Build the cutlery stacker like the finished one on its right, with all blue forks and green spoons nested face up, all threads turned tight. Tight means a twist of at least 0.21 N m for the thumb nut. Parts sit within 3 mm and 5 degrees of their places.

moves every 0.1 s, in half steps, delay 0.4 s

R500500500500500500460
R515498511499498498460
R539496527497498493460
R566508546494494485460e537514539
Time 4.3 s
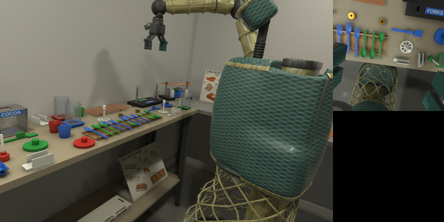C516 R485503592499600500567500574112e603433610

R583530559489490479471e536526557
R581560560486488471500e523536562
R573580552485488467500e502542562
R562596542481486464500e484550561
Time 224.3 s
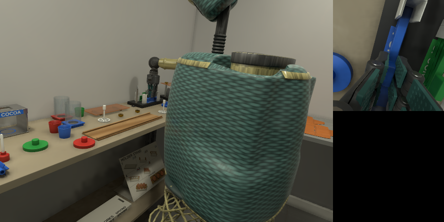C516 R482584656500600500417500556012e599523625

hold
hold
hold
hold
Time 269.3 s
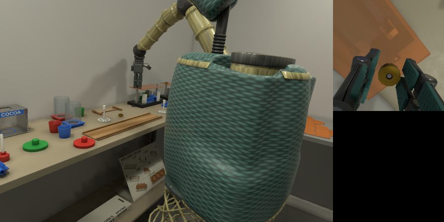C516 R457565634501600500511500401037e525445556

R499500498498380501500
R500500500498382501500
R500498500498384501500e555534562
R499498498498382501500
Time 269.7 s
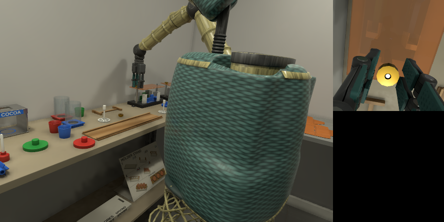C516 R457565634501600500585500447036e538446570

R500500500498380501500
R500500500500382500500e543542554
R497500499500384500500
R500500500498386501500
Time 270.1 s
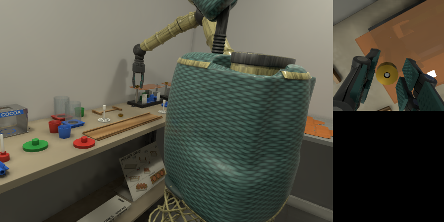C516 R457564634500600500594500533036e551452583

R500500500498388501500e533544543
R499500498498388501500
R499500498498390501500
R499500498500390500500e522542532
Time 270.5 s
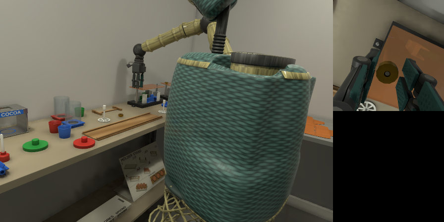C516 R457564634501600501533499594036e561461595

R497500499500392500500
R500500500498392501500
R500500500498392501500e517538526
R499500498500392500500
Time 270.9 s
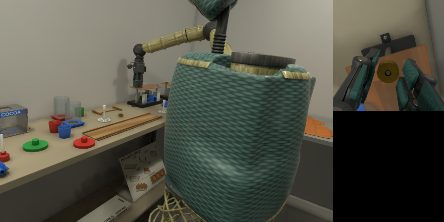C516 R458565634500600500452500588036e567470603

R499500498500392500500e512538523
R497498499498392501500
R500500500498406501464
R500500500500446500500
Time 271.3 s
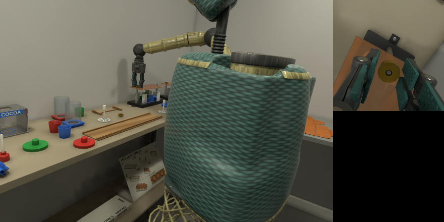C516 R458564634500600500403500525036e571478609

hold
R500500500500498500500
R500500500500514500500
R500500500500556500500e498488494
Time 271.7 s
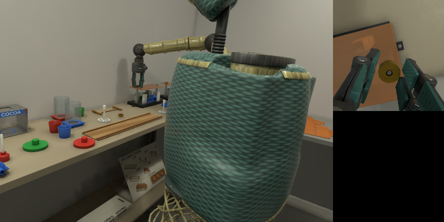C516 R458565635501600500414500450034e573485613

R501500502502592499500
R501500502502606499500e491470482
R501500502502610499500
R501500502502610499500
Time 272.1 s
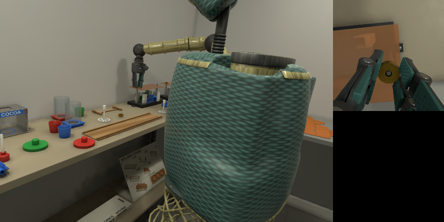C516 R457565634500600500416500446027e573485613

R501500502502610499500e484462476
R501500502501610497500
R501500502501608497500e480462472
R501500502501610497500
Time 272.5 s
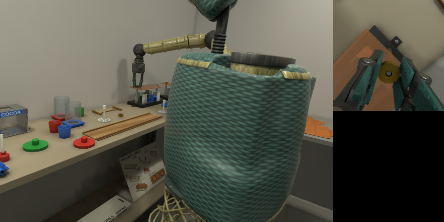C516 R457565634500600500401500517027e572479610

R501500502501612497500e473458466
R501500502501614497500
R501502502501616497500e467456457
R501502502503616497500
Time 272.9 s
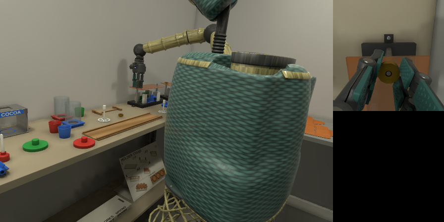C516 R458565634500600500445500583027e568471604

R501502502503618497500e461458451
R501502502504620498500
R502502504504620498500
R502502504503620497500e446462442
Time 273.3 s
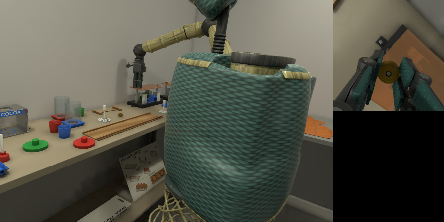C516 R458565634500600499526501597027e562462597

R502502504501622497500
R502502504501620497500
R503502503503620497500e434474434
R503502503503620497500
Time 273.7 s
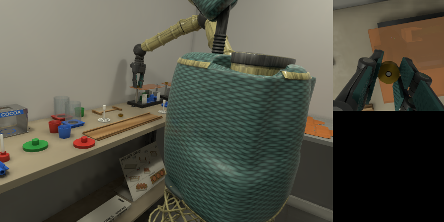C516 R457565634499600499591501542027e553454586

R503502503503620497500
R503502503503620497500e427490433
R503502503500620496500
R503502503501622497500
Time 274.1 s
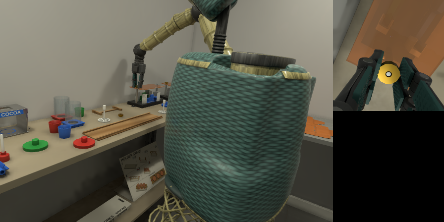C516 R457564634499600499589500454026e542447573

R503502503503622497500e425508433
R503502503503620497500
R504502505503620497500
R504502505503606497500
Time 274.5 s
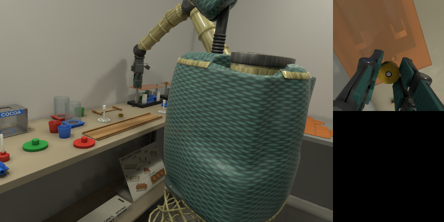C516 R457565634500600499520499402026e528445560

R503502503501562497500
R503502503501520497500
hold
hold
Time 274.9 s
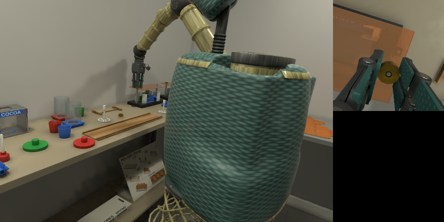C516 R457565634499600500436499423026e513447546

R503502503501502497510
hold
hold
hold
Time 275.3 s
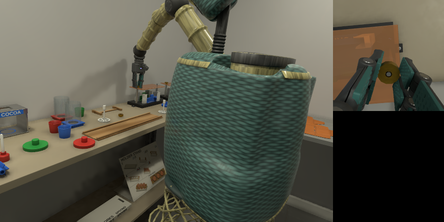C516 R457564634500600500418500443026e508449542

R500502500500486500500
R500502500500446500500
R499502498500410500500
R501502497498396501500
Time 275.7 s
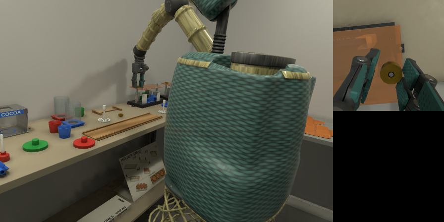C516 R458565634500600500417500444037e508449542

R501502497498394501500e562488557
R499502498498392501500
R497502499498392501500e561496559
R497502499497394499500
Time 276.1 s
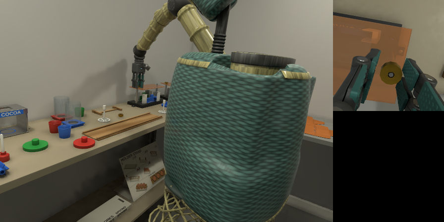C516 R457565634500600501443501418036e513447546

R497502499497406499463e555504555
R499502498498446501500
hold
hold
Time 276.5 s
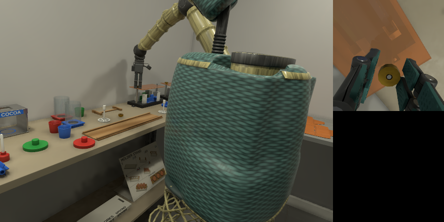C516 R458565634500600500519500402037e526445557

R500502500500506500500
R500502500500524500500
R500502500499534498500
R501502502501526497500
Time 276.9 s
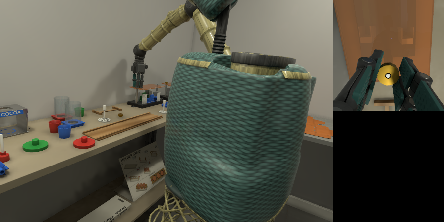C516 R457565634500600500559500420027e533445565

R501502502
hold
hold
R501502502500514500500
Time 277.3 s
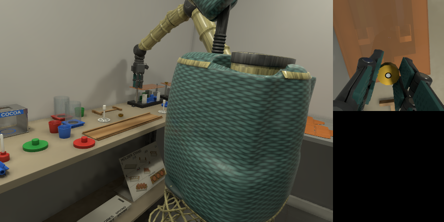C516 R457565634500600500549500413027e531445563

R501502502500526500500
R501502502501532497500
R501502502499532498500
R502502504499522498500
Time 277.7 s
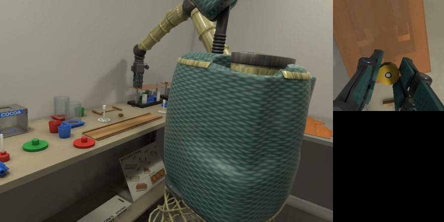C516 R457565634500600500545500411027e531445562

hold
hold
R502502504499522498500
R502502504499536498500e481502486
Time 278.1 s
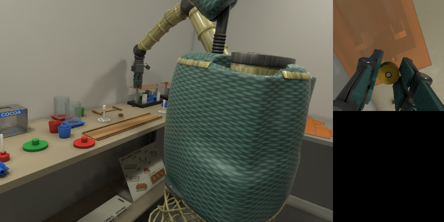C516 R457565634500600500528500404027e527444559

R502502504501528497500
R503502503501512497500
hold
hold
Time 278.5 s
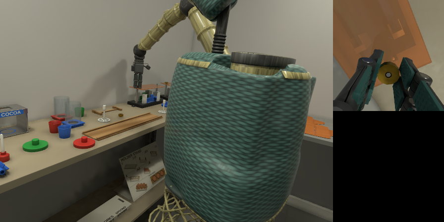C516 R457565634500600500520500402027e526445558

R502502504500502500519
hold
hold
hold
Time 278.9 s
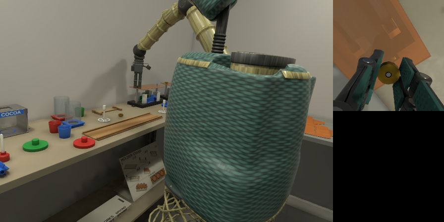C516 R457565634500600500509500400027e524445556

hold
hold
hold
hold
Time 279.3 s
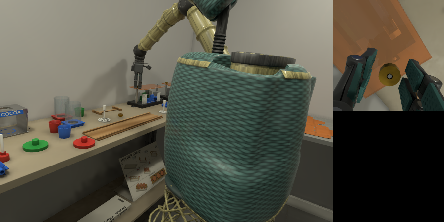C516 R457565634500600500509500400046e525445557

R498500496499502498492
R498500494499502498460
R498500496500500500460
R499502498500500500467
hold
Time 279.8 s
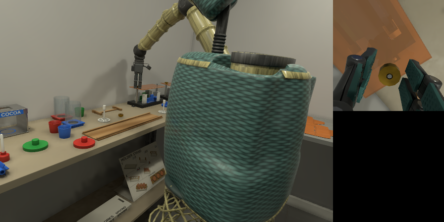C516 R457565634500600500508500400046e524445556

hold
hold
hold
hold
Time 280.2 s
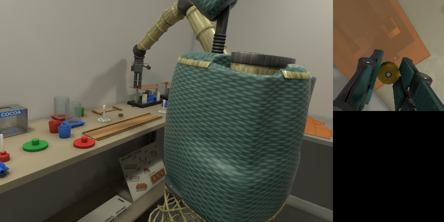C516 R457565634500600500508500400027e524445556

R499502498500502500500
R499502498500522500500
R500502500500544500500
R500502500499554498500
R500502500499558498500e470508473
R502502499499558498500
R502502499499552498500
